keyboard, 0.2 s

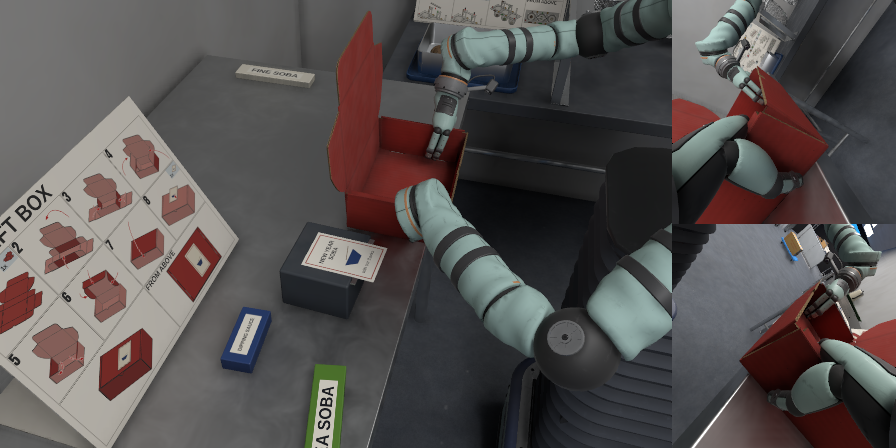R 190 739 1042, -20 98 1, -29 -5 -95, 7, tips 13 34 104, 17 53 104, 3 53 105. L 129 739 805, -16 97 20, -25 16 -95, 5, tips 12 -27 105, 18 -44 105, 4 -45 105. Base. Camera 1556, -1 67 75, 100 1 0

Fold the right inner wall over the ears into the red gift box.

R> a1 f2 w1 x7 L> a1 f1 x5
